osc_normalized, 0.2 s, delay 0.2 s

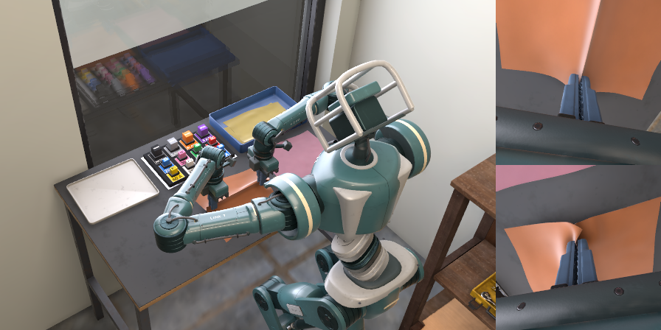R 341 84 46, 0 0 -100, -100 0 0, 2. L 340 277 47, 0 0 -100, -100 0 0, 2. Base. Camera -753 961 1493, 57 -43 -70, -57 -82 3

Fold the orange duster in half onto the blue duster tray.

[0.000, 0.001, 0.107, 0.000, 0.000, 0.000, 1.00, -0.001, 0.001, 0.105, 0.000, 0.000, 0.000, 1.00, 0.000, 0.000, 0.000]
